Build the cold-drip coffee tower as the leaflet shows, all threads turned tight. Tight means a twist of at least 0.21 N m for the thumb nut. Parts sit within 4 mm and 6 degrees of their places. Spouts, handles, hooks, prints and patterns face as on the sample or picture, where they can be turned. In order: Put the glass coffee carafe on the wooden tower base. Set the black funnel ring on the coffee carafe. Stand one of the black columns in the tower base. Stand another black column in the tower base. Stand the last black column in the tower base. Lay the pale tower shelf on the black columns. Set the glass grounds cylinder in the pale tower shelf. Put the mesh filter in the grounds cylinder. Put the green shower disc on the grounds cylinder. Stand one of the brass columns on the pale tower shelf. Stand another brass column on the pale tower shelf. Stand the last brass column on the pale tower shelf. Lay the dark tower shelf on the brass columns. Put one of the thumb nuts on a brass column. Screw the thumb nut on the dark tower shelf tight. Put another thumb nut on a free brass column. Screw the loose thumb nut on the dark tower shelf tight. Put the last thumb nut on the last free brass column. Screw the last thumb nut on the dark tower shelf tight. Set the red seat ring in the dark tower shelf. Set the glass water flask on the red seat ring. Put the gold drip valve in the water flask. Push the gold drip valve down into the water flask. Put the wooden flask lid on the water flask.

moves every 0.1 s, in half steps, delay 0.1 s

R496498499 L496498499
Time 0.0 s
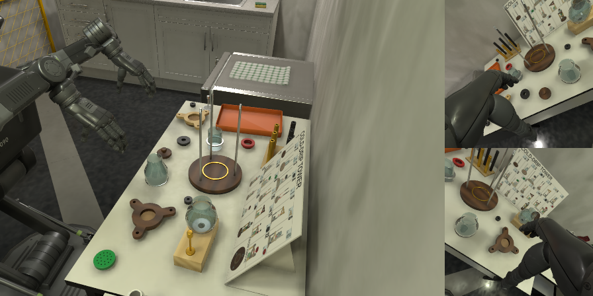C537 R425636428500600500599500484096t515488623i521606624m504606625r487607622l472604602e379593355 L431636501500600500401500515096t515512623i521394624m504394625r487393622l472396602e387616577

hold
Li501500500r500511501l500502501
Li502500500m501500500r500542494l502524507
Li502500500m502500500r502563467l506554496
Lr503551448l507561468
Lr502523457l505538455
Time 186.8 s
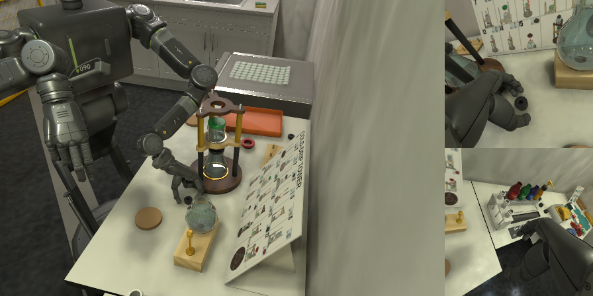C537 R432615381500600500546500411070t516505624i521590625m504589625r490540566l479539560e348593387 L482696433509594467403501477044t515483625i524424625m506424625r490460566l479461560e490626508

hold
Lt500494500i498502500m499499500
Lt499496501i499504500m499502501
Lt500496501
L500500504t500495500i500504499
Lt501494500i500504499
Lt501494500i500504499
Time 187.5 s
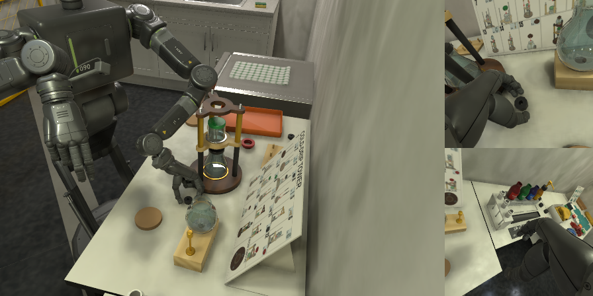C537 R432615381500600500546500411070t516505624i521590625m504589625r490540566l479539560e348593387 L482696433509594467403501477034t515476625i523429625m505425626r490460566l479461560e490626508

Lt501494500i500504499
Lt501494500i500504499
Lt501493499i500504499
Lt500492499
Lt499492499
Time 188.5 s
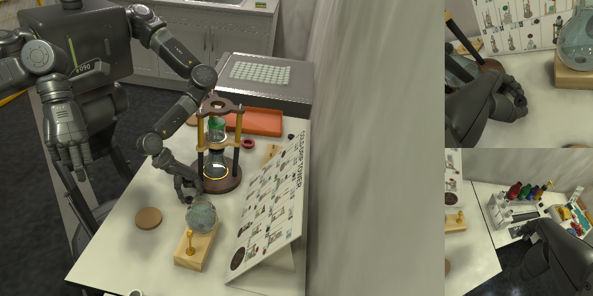C537 R432615381500600500546500411070t516505624i521590625m504589625r490540566l479539560e348594387 L481695433508594467403500478025t514468626i523431624m505426626r490460566l479461560e491626508

L470430536498512499500t500494499e529470519
L457418546497516501500t500493499e532464523
L456410550496518500500e530462522
L458408551496520499500e528460521
L460408551498520499500t500495499e527458519
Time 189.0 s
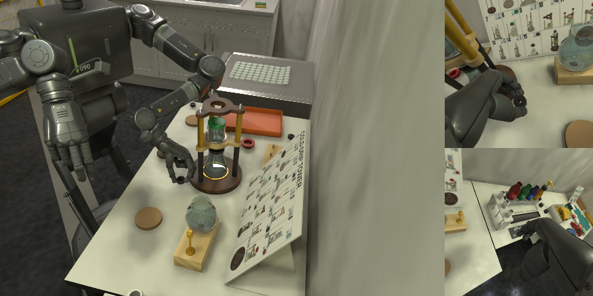C537 R432615381500600500546500411070t516505624i521590625m504589625r490540566l479539560e348593387 L472676443504593463401500490024t512468626i523431624m505426626r490460566l479461560e499617514

L464402551497522501500e525454520
L470402547499522502500e523452519
L482396542500522500500e527444525
L494394538500524500500e526438533
L509392533500524500500e533434550
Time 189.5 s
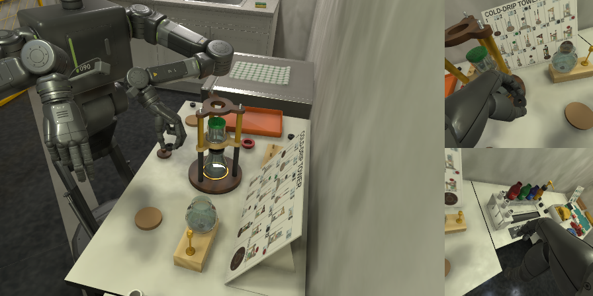C537 R432615381500600500546500411070t516505624i521590625m504589625r490540566l479539560e348594387 L465650454496592462400500509024t511468626i523431624m505426626r490460566l479461560e506603521

L524394528502524501500e530412562
L539396523503524499500e527400576
L549396516503522499500e521414589
L558404515503522499500
L566414518504520500500
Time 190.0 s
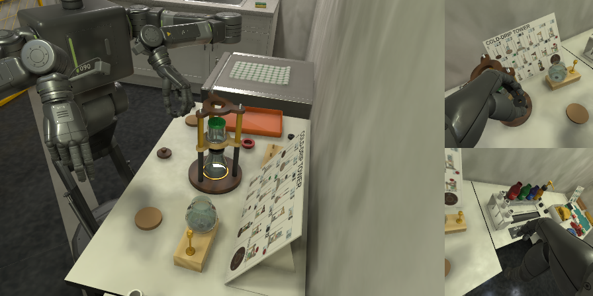C537 R432615381500600500546500411070t516505624i521590625m504589625r490540566l479539560e348594387 L473623460489593465405500530024t511468626i523431624m505426626r490460566l479461560e512583541

L579432518503520499500
L594458516500522500500
L607482510500524500500
L611496505501524498500
L611506500501524498500
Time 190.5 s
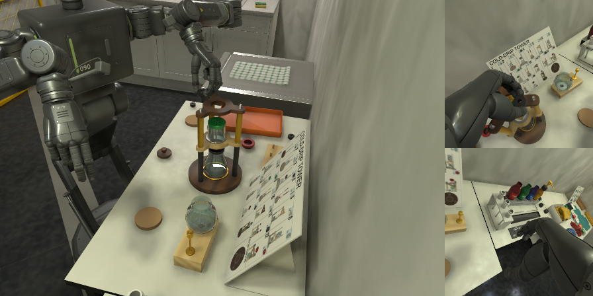C537 R432615381500600500546500411070t516505624i521590625m504589625r490540566l479539560e348594387 L497611464483594470413499549024t511468626i523431624m505426626r490460566l479461560e511584564

L605512498501522498500
L591514497499518497500
L565514498498514499500
L539510499498510499500
L515504501
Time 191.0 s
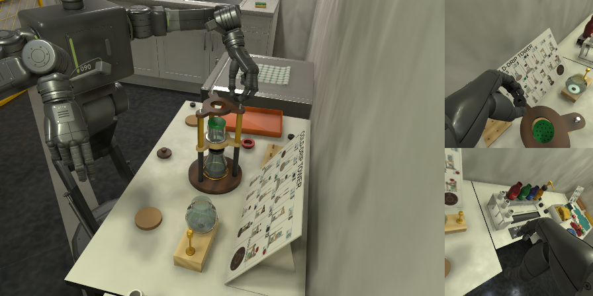C537 R433615381500600500546500411070t516505624i521590625m504589625r490540566l479539560e348594387 L520614463478594473422499563024t511468626i523431624m505426626r490460566l479461560e510588569

L499500502501500498500
hold
hold
hold
hold
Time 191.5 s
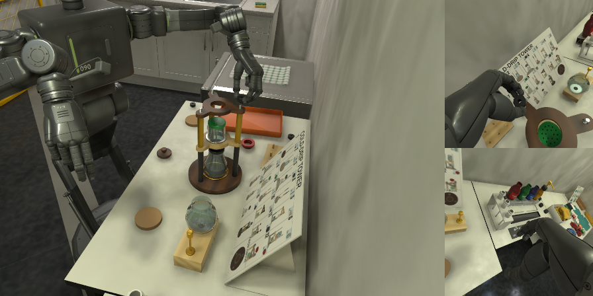C537 R433615381500600500546500411070t516505624i521590625m504589625r490540566l479539560e348594387 L521615463478594474422500563024t511468626i523431624m505426626r490460566l479461560e510588569

hold
L496498500
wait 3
L500498500501500503500
L498496499506500507500
L498496499509500510500
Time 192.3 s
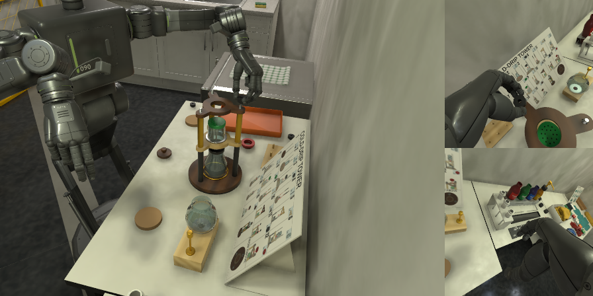C537 R432615381500600500546500411070t516505624i521590625m504589625r490540566l479539560e348594387 L520615463477594474422498563024t511468626i523431624m505426626r490460566l479461560e511588568

L498496499509500510500
L498498499508500507500
hold
L497500501
L499504504
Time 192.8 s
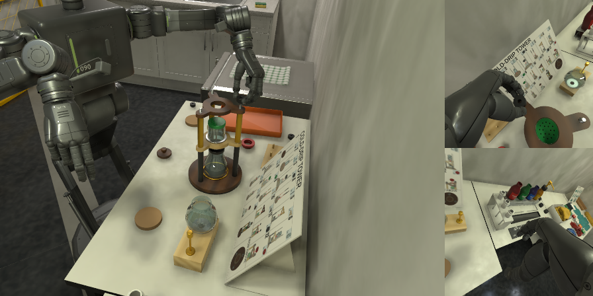C537 R433615381500600500546500411070t516505624i521590625m504589625r490540566l479539560e348594387 L520615463471594480423490563024t511468626i523431624m505426626r490460566l479461560e511587565

L499508504
L499508502
L497508501
L497508501
L497508501
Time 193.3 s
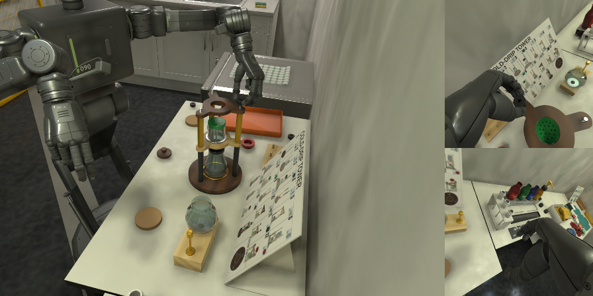C537 R433615381500600500546500411070t516505624i521590625m504589625r490540566l479539560e348594387 L520617463471594480423490563024t511468626i523431624m505426626r490460566l479461560e511588565

L497508501
L499506502
hold
hold
Lt501503500i500498500m499500500
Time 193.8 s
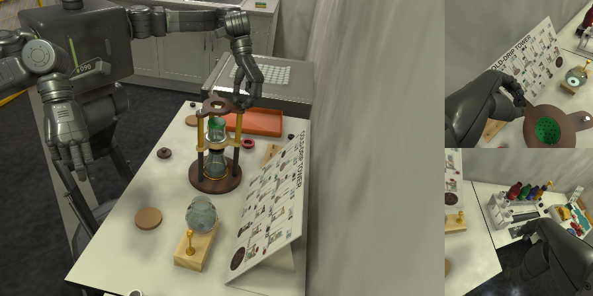C537 R432615381500600500546500411070t516505624i521590625m504589625r490540566l479539560e348594387 L520619463471594480423490563024t511468626i523431624m505426626r490460566l479461560e511589566

hold
Lt502503500
Lt501504500i500498500
Lt500502499i499496500
Li499497500
Lt499501499i499500500
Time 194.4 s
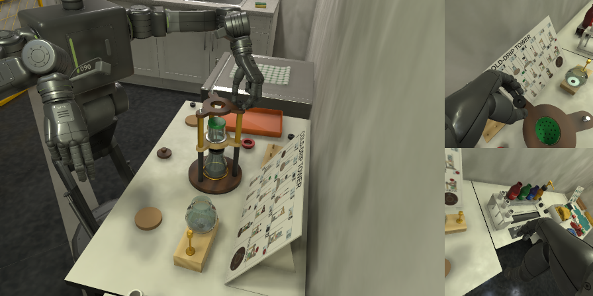C537 R433615381500600500546500411070t516505624i521590625m504589625r490540566l479539560e348594387 L520619463471594480423490563031t513472626i522427624m504426626r490460566l479461560e511589566

hold
Lt499502499i499502500
Lt500502499
Lt500503499
Lt499504500
Lt499505500
hold
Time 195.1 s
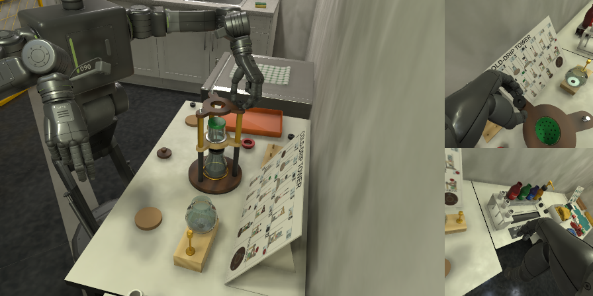C537 R433615381500600500546500411070t516505624i521590625m504589625r490540566l479539560e348594387 L520619463471594480423490563035t511477624i521428624m504426626r490460566l479461560e511589566

L497498501504500495500
L498498499508502490500
L497498497510502484500
L497498497512502479500
L497498497515502478500
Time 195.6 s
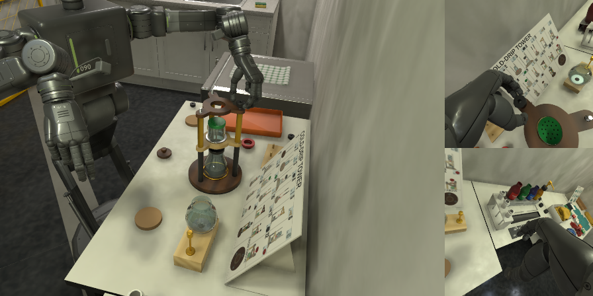C537 R433615381500600500546500411070t516505624i521590625m504589625r490540566l479539560e348594387 L521619462479597486423493563038t511480624i521428624m504426626r490460566l479461560e512588562

L496498499515502478500
L496500499515500478500e501482473
L498500499513500481500
L498498499509500486500
L498498499505500491500
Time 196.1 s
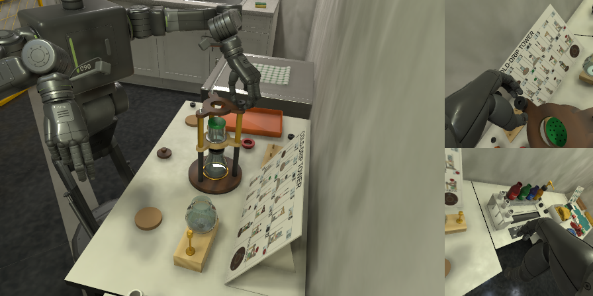C537 R432615381500600500546500411070t516505624i521590625m504589625r490540566l479539560e348594387 L521620462497600498422499563038t511480624i521428624m504426626r490460566l479461560e512584557

hold
hold
hold
hold
L499498504
hold
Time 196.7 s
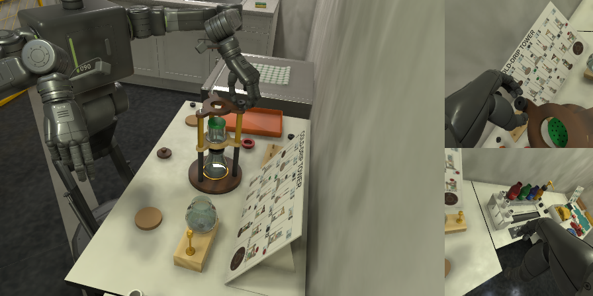C537 R432615381500600500546500411070t516505624i521590625m504589625r490540566l479539560e348594387 L521620462500600500422500563038t511480624i521428624m504426626r490460566l479461560e512584556

L499500504
hold
L499498502
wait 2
Lt504498500i503496501m502501499
L499498502500496500500t504494500i502499501m502503499r500500499l500500499
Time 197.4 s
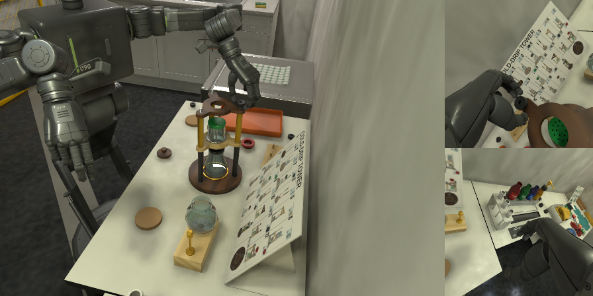C537 R432615381500600500546500411070t516505624i521590625m504589625r490540566l479539560e348594387 L521620462500600500422500563038t512479624i522428624m505426626r490460566l479461560e512584556

L499496502500472500500t503499500i502499501m502502500r499500500l500500499
L499496502501444498500t501498500m501501500r499500500
L498498499501420498500t501502500i500502500r500500501l500500501
L496498499500406500500i500502500e493476416
L496498499500400500500e484450411
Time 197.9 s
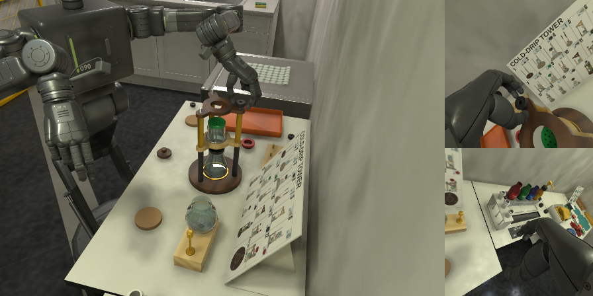C537 R433615381500600500546500411070t516505624i521590625m504589625r490540566l479539560e348594387 L521620462500600500401500515035t515477624i523428625m507428625r490460566l478461560e512581544

L497496501502396501500e473426411
L499496502503396499500e464418414
L500496504501400498500e457424420
L500496504501410498500e457440431
L501496503500428500500e463462444
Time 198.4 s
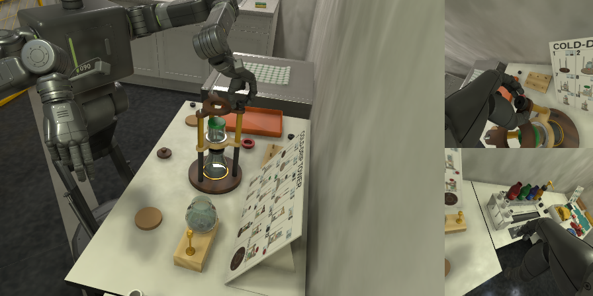C537 R432615381500600500546500411070t516505624i521590625m504589625r490540566l479539560e348593387 L521620462500600500427500432035t515478624i523428625m507428625r490460567l478461560e503563523

L499496502500458500500
hold
hold
hold
hold
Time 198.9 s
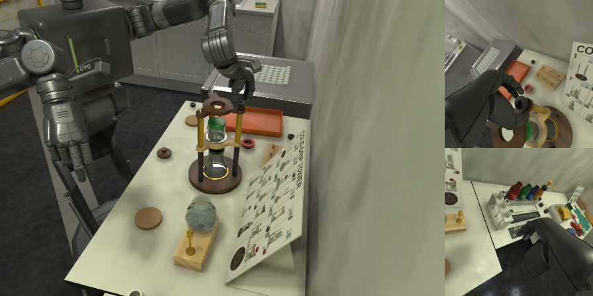C537 R432615381500600500546500411070t516505624i521590625m504589625r490540566l479539560e348593387 L521619462500600501441500420035t515478624i523428625m507428625r490460567l478461560e500561519

Lt500496500i500505500m500505500e496490500
L500500504498506499500e494482504
L500498504498530499500t500496500i500505500m500505500e498474518
L500498504500558500500t500496500i500503500m500503500
L500496504500584500500t500499500i500501500m500501500r500500499l500500499
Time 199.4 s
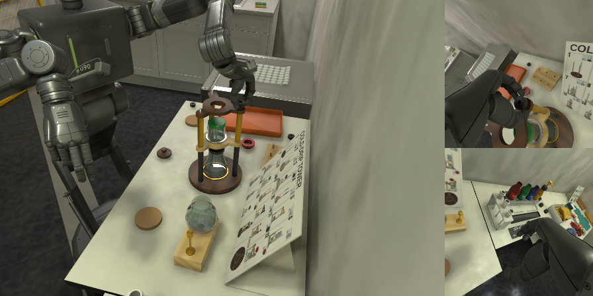C537 R432615381500600500546500411070t516505624i521590625m504589625r490540566l479539560e348593387 L521620462500600500425500434025t515474624i524434625m507433625r490460567l478461560e500556523

L499500504499600502500t500495499i500502499m500502499r500500498l500500498
L499500504497606501500t500491498i500504499m499504498r500500497l501500497
L501498503498608499500t500489497i499505499m499505498r500500497
L501498503498608499500t500491497r500500497l501499497e520520597
L500498504500608500500t499489497i499505499m500506499r500500497
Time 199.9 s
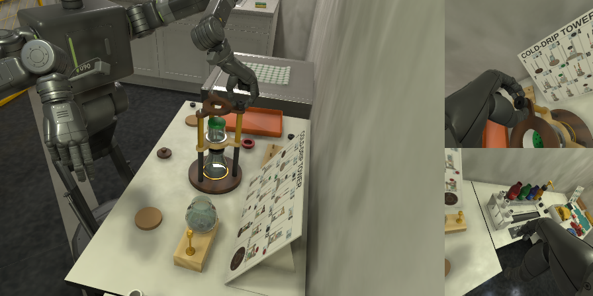C537 R432615381500600500546500411070t516505624i521590625m504589625r490540566l479539560e348593387 L521620462500600500402500522021t516472624i523436625m506435624r490460563l479461557e506558546

L500496504500606500500r500500497l501499498
L501496503497604501500i500506498r500500497l500500498e510538578
L501498503497594501500l500500498
L501498503497588501500r500499497l500500498
L501496503500584500500
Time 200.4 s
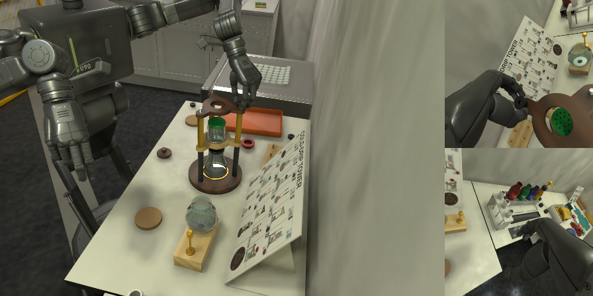C537 R433615381500600500546500411070t516505624i521590625m504589625r490540566l479539560e348593387 L521620462500600501456499590021t516472624i524436625m506436625r490460559l479460553e508567563

L502496501499582502500i499504499l500499498e506524502
L502498501499582502500
L502496501499588502500r500499499
L502496501499594502500
L502498501499600502500t498490498m500505498l500499499e510524427
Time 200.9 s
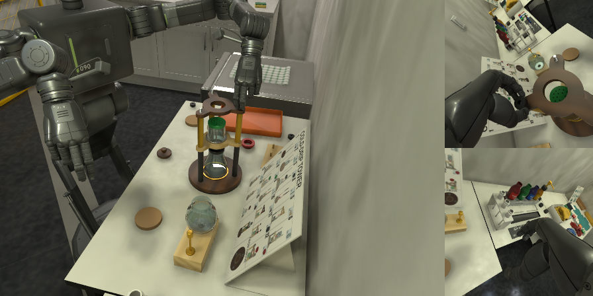C537 R432615381500600500546500411070t516505624i521590625m504589625r490540566l479539560e348594387 L521620462501600501533499595021t517472624i524436625m506436625r490458557l478459551e511576558

L502498501499604502500r499499499
L500496500499608502500t497491498
L500498500501610503500t497493498m500504498e487508380
L498498499502602501500t496494498i499504499r500499500
L498496499502588501500t496496499m500504499
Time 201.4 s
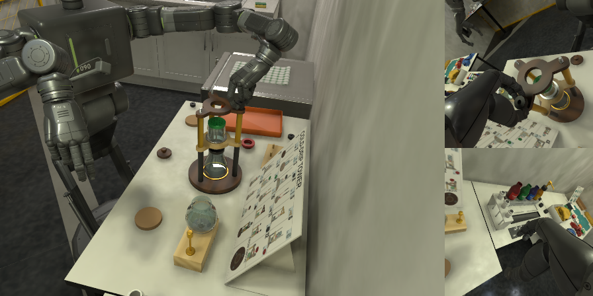C537 R433615381500600500546500411070t516505624i521590625m504589625r490540566l479539560e348593387 L521620462501600500596499529022t517471624i524435625m506435625r490457556l478458551e509578532

L498496499501562503500t496495499l501500501
L497496501501530503500t497493498i499505499m500505498
L497496501
Lt497494498i500504499m500504498
hold
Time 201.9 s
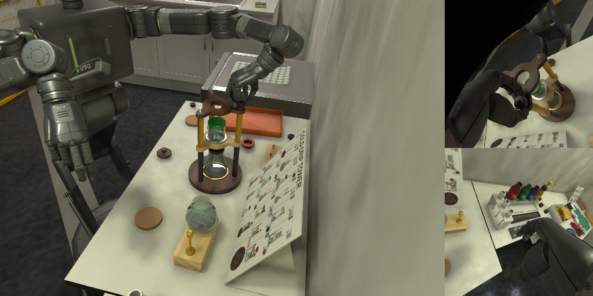C537 R432615381500600500546500411070t516505624i521590625m504589625r490540566l479539560e348593387 L521620463500600500600500501022t516471624i524435625m506435625r490457556l478458551e507579523

Lt498496499i500503499m500503499
Lt500499500i499501500m500501500
L498496499500494500500t500501500i499499500m500499500
L498498499500468500500t500501500i499498500m500499500
L497498501500440500500t500502500i500498500m500498500e520496563
L499498504500416500500t500502500i500498500m500497500
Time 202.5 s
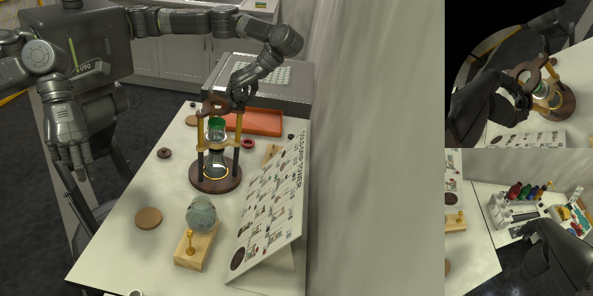C537 R432615381500600500546500411070t516505624i521590625m504589625r490540566l479539560e348593387 L521620462501600500599499516025t516473624i523433625m506433625r490457556l478458551e509579530

L499498504500400500500t500504500i500496500m500496500r500501501l500501501
L499496504499392502500t499504500i500496500r500500503l500500503e512492613
L497496503499392502500m500498500r500502506l500501504
L497496503497392501500r500501503l500501503
L497498501497394501500r500503504l501503504e488462572
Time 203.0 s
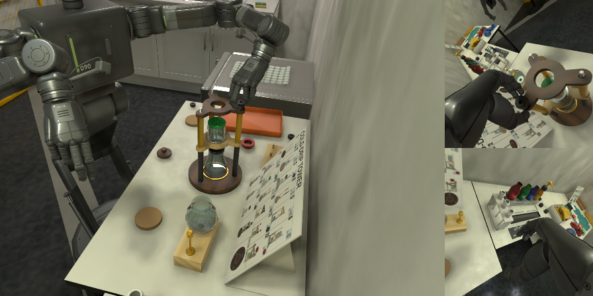C537 R433615381500600500546500411070t516505624i521590625m504589625r490540566l479539560e348593387 L522620462500600501548499588034t515478624i524428626m506429625r490458561l478459555e511576557

L498498499497404501500r500502503l501502503
L498498499500410500500r500501503l501501503
L496498500500416500500r500500502e486454510
L497496501500416500500l500500502
L497496501500416500500r500499501l500500501e495478483
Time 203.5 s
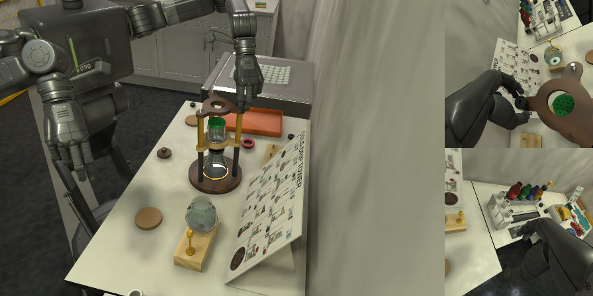C537 R432615381500600500546500411070t516505624i521590625m504589625r490540566l479539560e348593387 L521620462500600501468499595035t515478624i524428626m506429625r490460565l479461559e507564563

L498498499500408500500e506506466
L500498500500398500500
L500498500500394500500
L500496500501390498500
L497498501501390498500e484474400
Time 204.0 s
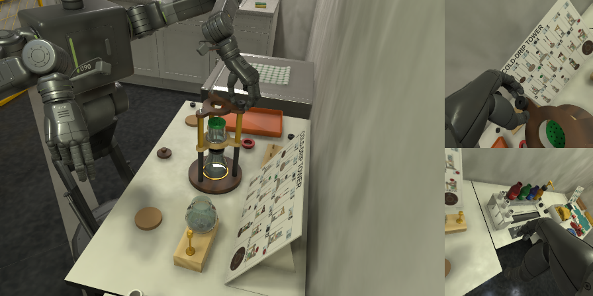C537 R433615381500600500546500411070t516505624i521590625m504589625r490540566l479539560e348594387 L521620462499600500407499536035t515478624i524428626m506429625r490459566l479461559e507561548

L497498501500390500500e476472397
L499498502500390500500
L499496502502392501500e473498405
L499500504502402501500e474504416
L499498504502416501500e472496432
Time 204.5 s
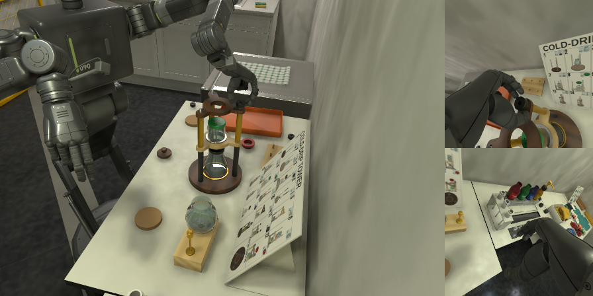C537 R432615381500600500546500411070t516505624i521590625m504589625r490540566l479539560e348594387 L521620462500600499418500443035t515478624i524428626m506429625r490459566l479461559e501558524

L499498504500446500500
L499496504500476500500
L499498504
hold
hold
